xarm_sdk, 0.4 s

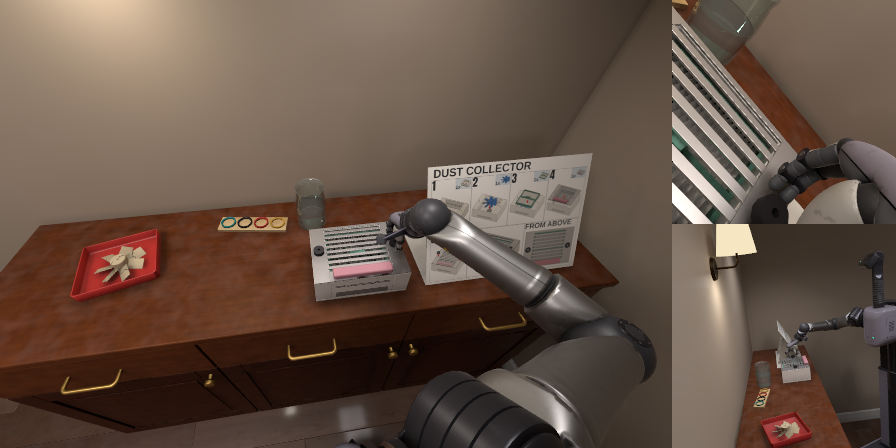R 415 -420 957, 0 0 -100, 89 -46 0, 34, tips 12 16 104, 20 62 105, 5 63 106, -9 34 55. Base. Head -33 46. Camera 117 -47 1485, 58 -38 -72, -55 -83 0
arm.set_servo_cartesian([415.0, -419.6, 956.6, -180.0, -0.1, 62.8])
arm.set_gripper_position(355)
arm.move_thumb(12.4, 16.4, 104.1)
arm.move_index(20.0, 62.5, 105.3)
arm.move_middle(5.4, 62.7, 105.5)
arm.move_ring(-8.8, 33.8, 55.2)
base.move(0.0, 0.0, 0.0)
head.move(-33.5, 45.7)

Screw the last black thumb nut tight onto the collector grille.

arm.set_servo_cartesian([415.4, -419.8, 956.0, -180.0, -0.2, 62.3])
arm.set_gripper_position(207)
arm.move_thumb(12.5, 22.1, 104.1)
arm.move_index(20.0, 54.2, 105.3)
arm.move_middle(5.4, 52.7, 105.5)
arm.move_ring(-8.8, 33.8, 55.3)
base.move(0.0, 0.1, 0.0)
